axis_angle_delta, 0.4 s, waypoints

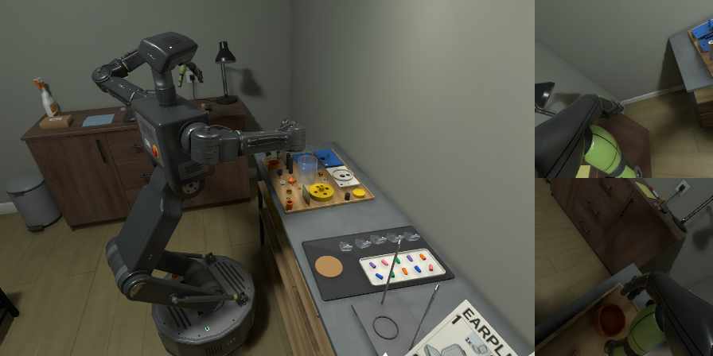R 514 69 63, 1 0 -100, 3 100 0, 71, tips 15 3 124, 24 90 126, 6 90 125, -10 40 66, -22 39 60. L 314 483 385, 0 0 -100, -100 0 0, 96, tips 15 12 123, 21 -106 124, 4 -106 125, -13 -107 122, -28 -104 102. Base. Camera -307 -1000 815, 49 68 -55, 80 -60 -3

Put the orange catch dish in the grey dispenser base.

right position: -0.1 0.0 -2.7; gripper: 7.2; thumb: 0.0 0.0 0.0; index: 0.0 0.0 -0.1; middle: 0.0 0.1 0.0; ring: 0.0 0.0 0.0; little: 0.0 0.0 0.0
left position: 0.0 0.0 0.0; rotation: 0.76 -0.65 0.08 0.1
base: 0.0 0.0 0.0
